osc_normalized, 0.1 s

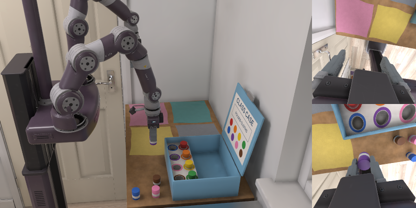R 385 -52 154, 1 0 -100, 1 -100 0, 32. L 313 307 376, 0 0 -100, 0 -100 0, 94. Base. Camera 301 -1269 1009, 7 87 -49, 100 -9 -1

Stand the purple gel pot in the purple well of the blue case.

[0.083, -0.066, 0.047, 0.000, 0.000, 0.000, 0.50, 0.000, 0.000, 0.000, 0.000, 0.000, 0.000, -1.00, 0.000, 0.000, 0.000]
